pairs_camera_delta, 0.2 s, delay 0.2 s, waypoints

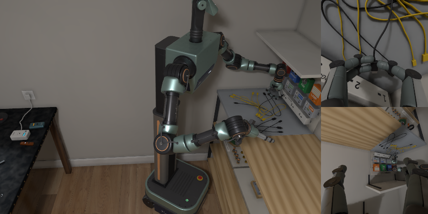R 450 114 1150, 65 16 74, -61 -48 64, 126, tips 0 -75 146, 12 74 147, -12 74 147. L 829 -70 1821, 6 77 64, -66 -45 60, 8, tips 0 14 129, 12 -9 129, -12 -13 131. Base. Camera 1096, 0 -80 -60

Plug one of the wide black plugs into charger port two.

R: position x=+0 y=+1 z=+0 thumb thumb_x=+0 thumb_y=+0 thumb_z=+0 index index_x=+0 index_y=+0 index_z=+0 middle middle_x=+0 middle_y=+0 middle_z=+0 | L: position x=+26 y=+5 z=-5 rotation rx=+1.6 ry=+26.3 rz=+16.6 grip=-8 thumb thumb_x=+0 thumb_y=-19 thumb_z=-14 index index_x=+0 index_y=+13 index_z=-8 middle middle_x=+0 middle_y=+19 middle_z=-11 | base forward=+0 left=-1 turn_left=+0.0
